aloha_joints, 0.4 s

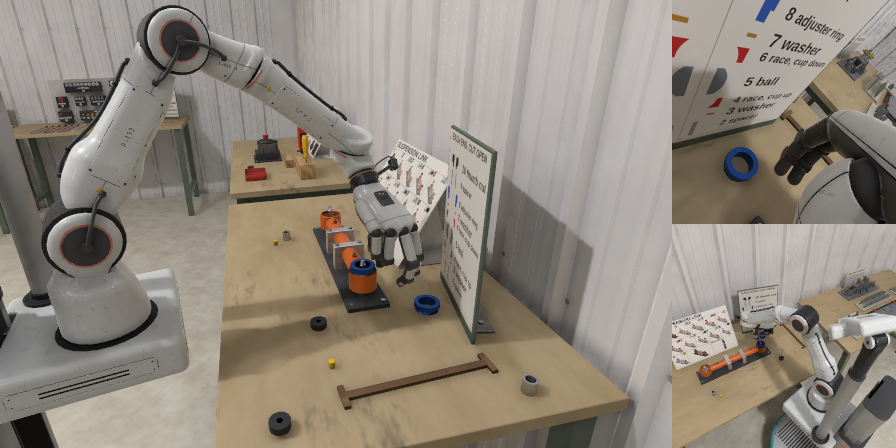R joints -8 27 101 -63 72 94, 638 -50 95, -2 0 -100, 15 -99 0, 70, tips 25 20 177, 33 112 178, 9 112 178, -14 57 93, -31 56 85. Torso joints 529. Base. Camera 201 -772 549, 36 85 -38, 92 -40 -3
[-0.144, 0.472, 1.755, -1.106, 1.260, 1.632, 0.51, 0.025, 0.020, 0.177, 0.033, 0.112, 0.178, 0.009, 0.112, 0.178, -0.014, 0.057, 0.093, -0.031, 0.056, 0.085, 0.529, 0.000, 0.000, 0.000]

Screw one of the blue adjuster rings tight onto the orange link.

[-0.131, 0.306, 2.002, -1.121, 1.170, 1.730, 0.51, 0.022, 0.021, 0.176, 0.033, 0.112, 0.178, 0.009, 0.112, 0.178, -0.014, 0.057, 0.093, -0.030, 0.056, 0.084, 0.529, 0.000, 0.000, 0.001]
